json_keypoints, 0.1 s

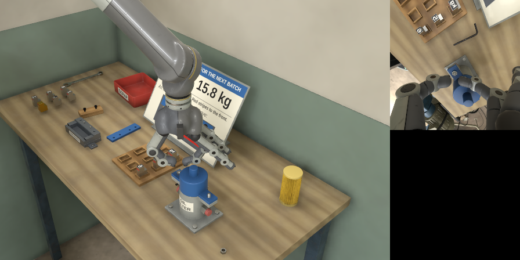R 554 -330 127, 0 0 -100, 79 -61 0, 13, tips 0 -20 158, 30 124 157, 0 17 161, -30 125 157. Base. Camera -11 -1001 818, 56 61 -56, 74 -68 0
{"arm": {"points": [554.3, -329.9, 246.8, 541.0, -319.6, 126.9, 567.3, -339.7, 126.8], "thumb": [0.0, -19.6, 157.5], "index": [30.3, 124.0, 157.3], "middle": [0.0, 16.8, 160.6], "ring": [-30.3, 124.6, 157.0]}, "base": [0.0, 0.0, 0.000]}

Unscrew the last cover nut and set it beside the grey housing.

{"arm": {"points": [554.2, -329.6, 244.0, 540.9, -319.3, 124.0, 567.3, -339.5, 124.0], "thumb": [0.0, -19.6, 157.4], "index": [30.3, 123.5, 157.6], "middle": [0.0, 16.7, 160.6], "ring": [-30.3, 124.0, 157.6]}}
